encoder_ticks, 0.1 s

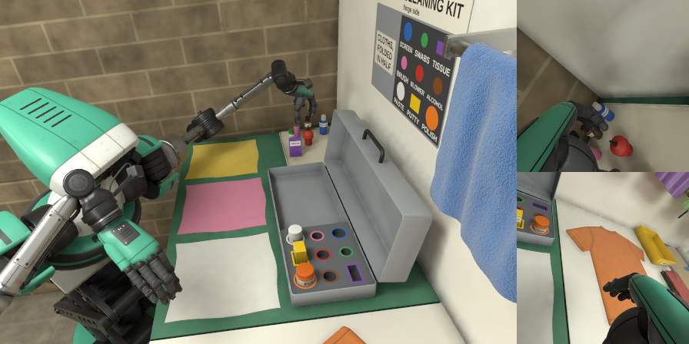R joints 122 40 -58 121 -103 112 -108, 488 -92 173, 0 0 -100, 100 0 0, 96, tips 15 -12 123, 21 106 124, 4 106 125, -13 107 122, -28 104 102. L joints 135 101 -76 86 49 -103 49, 378 724 136, 0 0 -100, -17 -99 0, 54, tips 15 -12 125, 23 -81 125, 7 -81 126, -10 -40 66, -21 -39 60. Torso joints 66. Base. Camera 967 -340 707, -52 66 -55, 82 56 -10
3436,2505,1392,3423,880,3320,820,96,15,-12,123,21,106,124,4,106,125,-13,107,122,-28,104,102,3579,3192,1184,3023,2609,876,2603,54,15,-12,125,23,-81,125,7,-81,126,-10,-40,66,-21,-39,60,66,0,0,2048

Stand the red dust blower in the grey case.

3435,2506,1392,3424,880,3319,820,96,15,-12,123,21,106,124,4,106,125,-13,107,122,-28,104,102,3611,3198,1131,2994,2585,906,2613,54,15,-13,125,23,-81,125,7,-81,126,-10,-40,65,-21,-39,60,67,0,0,2048
